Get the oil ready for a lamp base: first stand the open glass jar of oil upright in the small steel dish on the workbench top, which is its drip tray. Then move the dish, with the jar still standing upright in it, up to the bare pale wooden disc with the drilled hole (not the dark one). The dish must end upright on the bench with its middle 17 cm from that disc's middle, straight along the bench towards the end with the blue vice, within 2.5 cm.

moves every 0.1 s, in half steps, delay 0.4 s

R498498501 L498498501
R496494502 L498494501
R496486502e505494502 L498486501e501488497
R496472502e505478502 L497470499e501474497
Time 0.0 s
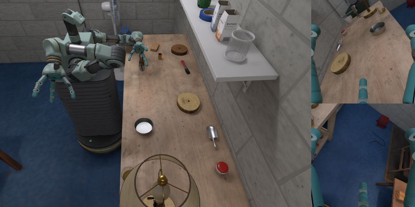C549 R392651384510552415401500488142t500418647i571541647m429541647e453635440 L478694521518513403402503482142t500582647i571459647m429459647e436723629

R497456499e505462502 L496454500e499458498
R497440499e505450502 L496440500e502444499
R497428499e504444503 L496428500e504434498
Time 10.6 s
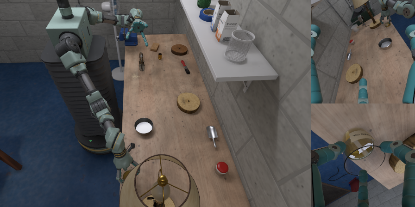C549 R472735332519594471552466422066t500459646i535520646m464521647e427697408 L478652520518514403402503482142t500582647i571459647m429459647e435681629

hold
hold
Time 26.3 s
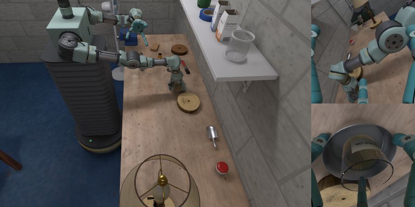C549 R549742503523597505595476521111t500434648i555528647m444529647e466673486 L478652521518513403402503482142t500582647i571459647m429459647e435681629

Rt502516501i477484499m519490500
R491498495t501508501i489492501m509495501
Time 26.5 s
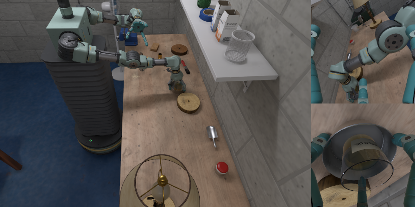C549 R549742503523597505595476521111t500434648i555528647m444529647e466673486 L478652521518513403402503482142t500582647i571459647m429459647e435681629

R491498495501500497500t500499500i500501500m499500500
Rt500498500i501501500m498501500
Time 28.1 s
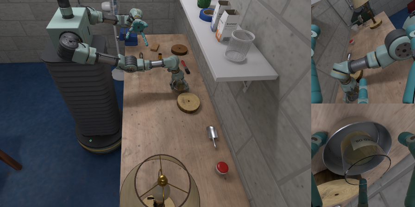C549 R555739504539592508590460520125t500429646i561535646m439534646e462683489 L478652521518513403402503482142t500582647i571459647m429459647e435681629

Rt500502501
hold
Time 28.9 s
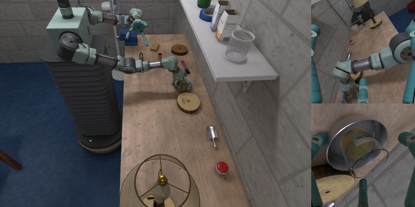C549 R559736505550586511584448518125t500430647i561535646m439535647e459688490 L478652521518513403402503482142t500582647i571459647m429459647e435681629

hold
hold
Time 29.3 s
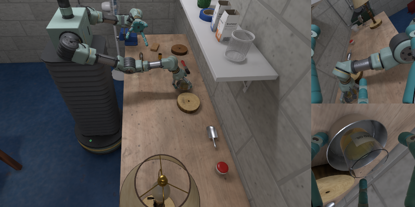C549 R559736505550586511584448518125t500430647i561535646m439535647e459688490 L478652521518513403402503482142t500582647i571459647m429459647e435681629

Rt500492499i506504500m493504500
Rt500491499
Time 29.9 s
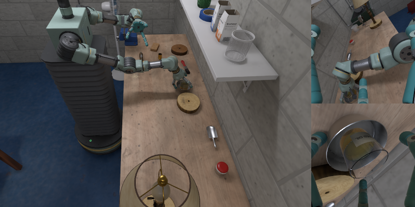C549 R560736505550586511584448518134t500425646i565537646m435538647e459687490 L478652521518513403402503482142t500582647i571459647m429459647e435681629

R492454497
R489434496
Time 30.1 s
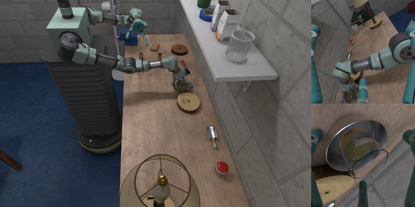C549 R560736505550586511584449518141t500421646i567539646m432539646e459687490 L478652521518513403402503482142t500582647i571459647m429459647e435681629

R484410494
R475392494501500502500e506490499
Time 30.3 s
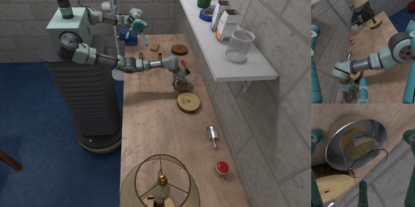C549 R560735505550586510584449519141t500421646i567539646m432539646e460686490 L478652521518513403402503482142t500582647i571459647m429459647e435681629

R460382490500500504500e505494496
R448384487499500507500e505496487
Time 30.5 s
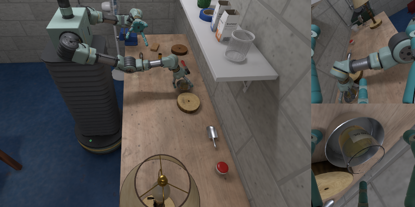C549 R559732505550586510584449519141t500421646i567539646m432539646e459686491 L478652521518513403402503482142t500582647i571459647m429459647e435681629

R440398484
R442414485498500505500
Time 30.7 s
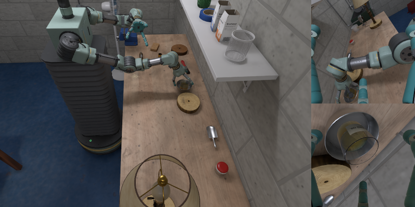C549 R559726505550586510584449519141t500421646i567539646m432539646e459686491 L478652521518513403402503482142t500582647i571459647m429459647e435681629

R450436488500500504500
R463454491
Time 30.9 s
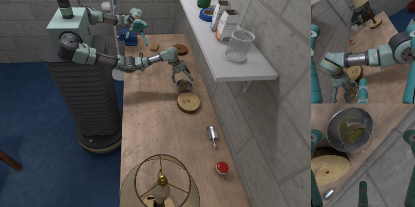C549 R556717505549586510584450519141t500421646i567539646m432539646e459686491 L478652521518513403402503482142t500582647i571459647m429459647e435681629

hold
R488486497
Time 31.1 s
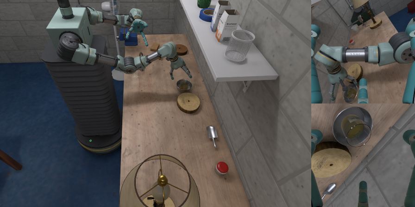C549 R551709504548587510585451519141t500421646i567539646m432539646e459687490 L478652521518513403402503482142t500582647i571459647m429459647e435681629

hold
hold
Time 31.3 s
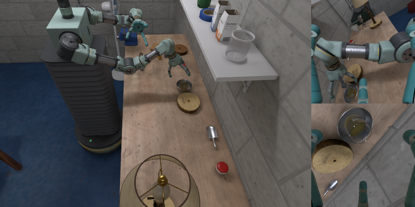C549 R548704503547588510586452519141t500421646i567539646m432539646e459688489 L478652521518513403402503482142t500582647i571459647m429459647e435681629

hold
hold
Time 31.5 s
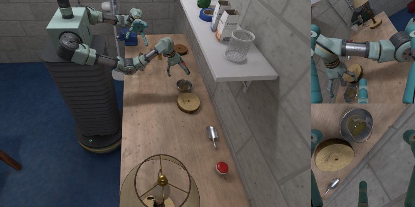C549 R546703503547588510586452519141t500421646i567539646m432539646e459688488 L478652521518513403402503482142t500582647i571459647m429459647e435681629

hold
hold
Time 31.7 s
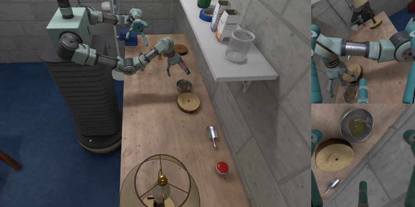C549 R546702503546588510586452519141t500421646i567539646m432539646e459688488 L478652521518513403402503482142t500582647i571459647m429459647e435681629

hold
hold
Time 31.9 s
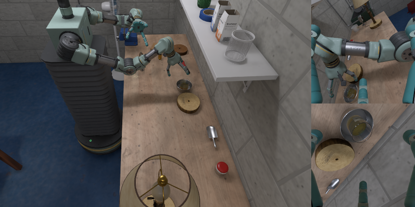C549 R546702503546588510586452519141t500421646i567539646m432539646e459688488 L478652521518513403402503482142t500582647i571459647m429459647e435681629

hold
hold
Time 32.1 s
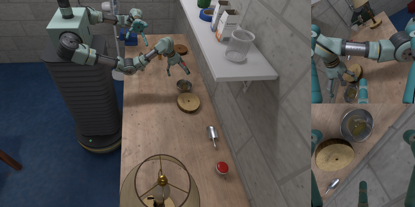C549 R546702503546588510586452519141t500421646i567539646m432539646e459688488 L478652521518513403402503482142t500582647i571459647m429459647e435681629

hold
hold
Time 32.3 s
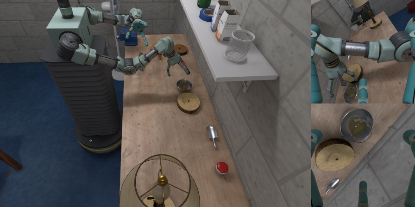C549 R546702503546588510586453519141t500421646i567539646m432539646e459688488 L478652521518513403402503482142t500582647i571459647m429459647e435681629

done
